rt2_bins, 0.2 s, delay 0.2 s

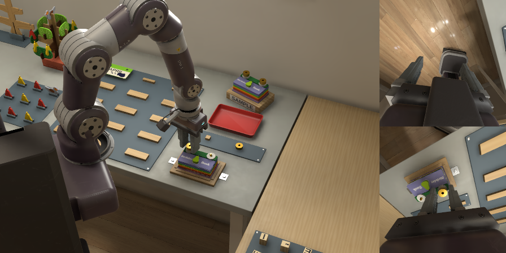R 116 -473 66, 0 -1 -100, 85 52 0, 30. L 451 236 100, 0 0 -100, 0 -100 0, 94. Base. Camera -987 -96 1235, 69 -24 -69, -35 -94 -3

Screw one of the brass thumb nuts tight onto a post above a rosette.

0 128 128 128 127 129 212 175 128 128 128 128 128 128 0 128 128 128
